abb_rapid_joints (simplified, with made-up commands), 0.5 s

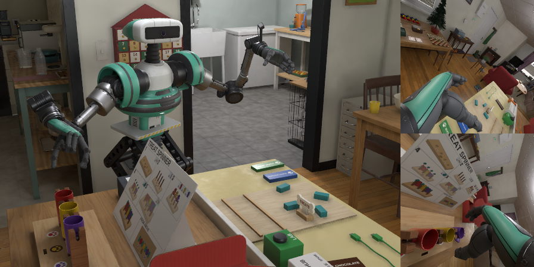R joints 11 59 52 84 68 -88 -73, 386 -687 1068, 34 -43 -84, 85 53 7, 79, tips 15 0 124, 24 93 126, 7 94 126, -10 41 65, -21 39 59. L joints 30 54 22 125 65 -81 92, 477 310 1226, 55 -74 -37, -77 -63 12, 96, tips 15 12 123, 21 -106 124, 4 -106 125, -13 -107 122, -28 -104 102. Torso joints 241. Base. Camera 1528 -1374 1592, -63 71 -32, 75 66 -1
T_ROB_R: MoveAbsJ [11.1,58.6,51.9,83.7,67.7,-88.0,-72.9], v10, fine, tool0;
T_ROB_R: g_MoveTo 78.7;
T_ROB_R: Set_thumb [14.8,-0.2,124.5];
T_ROB_R: Set_index [23.9,93.3,125.7];
T_ROB_R: Set_middle [6.5,93.6,125.8];
T_ROB_R: Set_ring [-10.0,40.6,65.5];
T_ROB_R: Set_little [-21.4,39.3,59.3];
T_ROB_L: MoveAbsJ [30.1,54.1,21.6,125.3,65.5,-80.6,92.4], v10, fine, tool0;
T_ROB_L: g_MoveTo 96.0;
T_ROB_L: Set_thumb [15.1,12.0,123.1];
T_ROB_L: Set_index [21.1,-105.7,124.2];
T_ROB_L: Set_middle [4.0,-106.2,125.3];
T_ROB_L: Set_ring [-12.5,-106.9,121.5];
T_ROB_L: Set_little [-28.1,-104.4,102.2];
Set_torso [240.9];
Set_base [0.0,0.0,0.0];

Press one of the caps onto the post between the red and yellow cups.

T_ROB_R: MoveAbsJ [11.9,66.1,43.9,87.9,59.0,-83.2,-44.5], v100, fine, tool0;
T_ROB_R: g_MoveTo 79.1;
T_ROB_R: Set_thumb [14.7,-0.2,124.5];
T_ROB_R: Set_index [23.8,93.5,125.7];
T_ROB_R: Set_middle [6.5,93.8,125.8];
T_ROB_R: Set_ring [-10.0,40.1,65.8];
T_ROB_R: Set_little [-20.8,39.3,59.7];
Set_base [0.0,-0.1,0.0];
